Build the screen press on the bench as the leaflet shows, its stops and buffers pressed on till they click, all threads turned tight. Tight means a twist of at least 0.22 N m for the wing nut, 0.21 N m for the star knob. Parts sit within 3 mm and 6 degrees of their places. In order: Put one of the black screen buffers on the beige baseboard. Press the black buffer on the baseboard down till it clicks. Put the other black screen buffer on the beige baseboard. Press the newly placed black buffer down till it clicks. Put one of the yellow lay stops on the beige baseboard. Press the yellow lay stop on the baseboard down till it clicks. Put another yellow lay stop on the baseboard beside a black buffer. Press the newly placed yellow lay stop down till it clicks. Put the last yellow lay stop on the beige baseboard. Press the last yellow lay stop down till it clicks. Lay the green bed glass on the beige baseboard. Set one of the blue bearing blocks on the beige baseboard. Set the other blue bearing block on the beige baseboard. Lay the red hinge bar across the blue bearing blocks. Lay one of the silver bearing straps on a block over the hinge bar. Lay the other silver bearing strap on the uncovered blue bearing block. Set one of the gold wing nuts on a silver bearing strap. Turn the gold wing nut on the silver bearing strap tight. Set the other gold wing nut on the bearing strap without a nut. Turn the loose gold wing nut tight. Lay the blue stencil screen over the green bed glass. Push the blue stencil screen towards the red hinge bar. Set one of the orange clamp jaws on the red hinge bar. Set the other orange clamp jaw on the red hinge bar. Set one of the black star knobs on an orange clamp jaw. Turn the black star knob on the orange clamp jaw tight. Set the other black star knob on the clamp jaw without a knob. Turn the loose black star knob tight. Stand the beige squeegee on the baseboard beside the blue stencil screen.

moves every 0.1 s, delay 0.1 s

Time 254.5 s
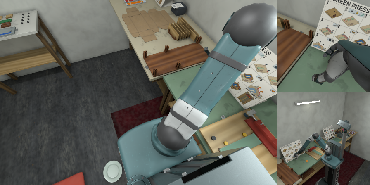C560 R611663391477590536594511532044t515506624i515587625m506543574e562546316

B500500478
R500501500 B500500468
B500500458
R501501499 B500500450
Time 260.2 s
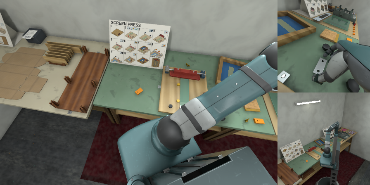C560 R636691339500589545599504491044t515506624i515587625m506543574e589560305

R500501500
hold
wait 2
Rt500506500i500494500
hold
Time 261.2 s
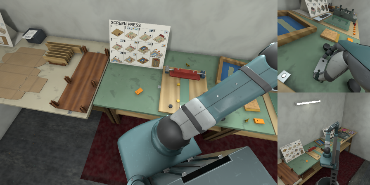C560 R636692339500589545599504491034t515512624i515580625m506543574e589560306

Rt501504500i501495500
Rt501505500i501494500m500500499
Rt501507500i501492500m500500498
Rm500500497
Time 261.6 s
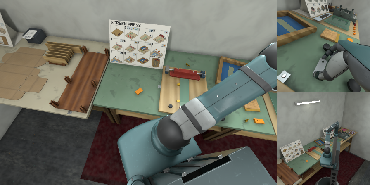C560 R636691339500589545599504491029t516516624i515576625m506543574e589560306

Rt499506500i500493499
Rt499507500i500493499
R500501500
Rt500508499
R500501500
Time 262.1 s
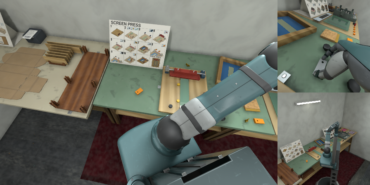C560 R636691339500589545599504491026t515517625i515573625m506543571e589560306

hold
Rt500508499i501493499m500500499
Rt500508499i501493499
Rt500509498i501492498m500500499
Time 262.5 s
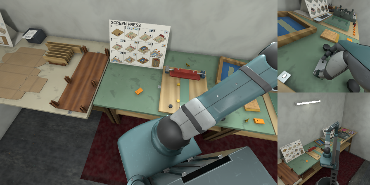C560 R636691339501589545599504491024t516518624i516571625m506543570e589560306

Rt500510498i500491498m500500499
Rt500512498i500490498
R500502500
Rt501514498i501488498m500500498
R500497500t501515497i502487497
R500488500
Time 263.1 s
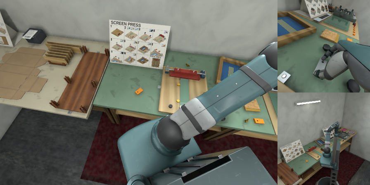C560 R636691339501589545599504491024t515518624i515571625m506543568e589560306

R500476500t501517497i502485496m500501499
R500466500m500501498
R500459500t501513498i501488497m500500497
R500455500m500500497
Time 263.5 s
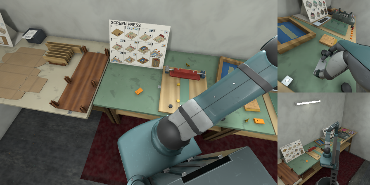C560 R636679339501589545599504491024t515519624i516571625m506544566e583552302

R499459500
R499468500t501515497i501486497m500501498
R500481501t501514497i501488497
R501492501
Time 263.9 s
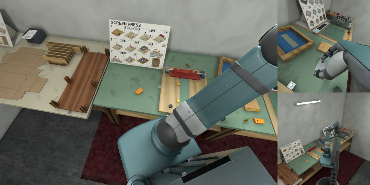C560 R636664339501589545599504490024t515519624i516571625m506545563e570541296

hold
hold
hold
B500500502
B500500509
